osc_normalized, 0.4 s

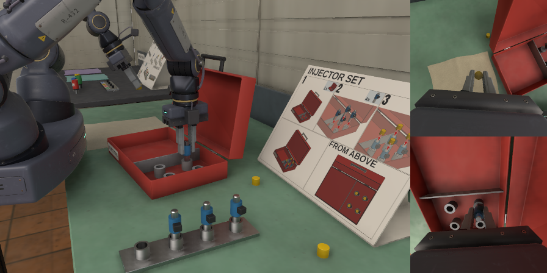R 447 -19 64, -1 -1 -100, 93 37 -1, 21. L 322 308 185, 50 -5 -87, -10 -100 0, 18. Base. Camera 364 -840 382, 15 93 -33, 99 -17 -1

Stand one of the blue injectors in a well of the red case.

[0.001, -0.004, -0.054, 0.000, 0.000, 0.000, 0.24, 0.000, 0.000, 0.000, 0.000, 0.000, 0.000, 0.82, 0.000, 0.000, 0.000]
